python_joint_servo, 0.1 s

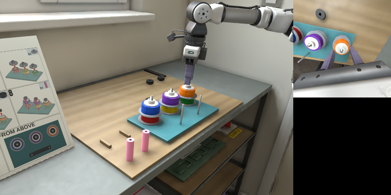R joints 73 101 -80 126 104 -91 30, 614 -53 111, 0 0 -100, 41 -91 0, 48. Torso joints 564. Base. Camera 185 676 404, 59 -70 -41, -74 -67 7
arm.servo_j([1.269, 1.756, -1.400, 2.204, 1.819, -1.596, 0.528])
arm.gripper.move(0.048)
torso.move(0.564)
base.move(0.000, 0.000, 0.000)

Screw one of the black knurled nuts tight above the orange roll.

arm.servo_j([1.241, 1.755, -1.368, 2.084, 1.830, -1.653, 0.228])
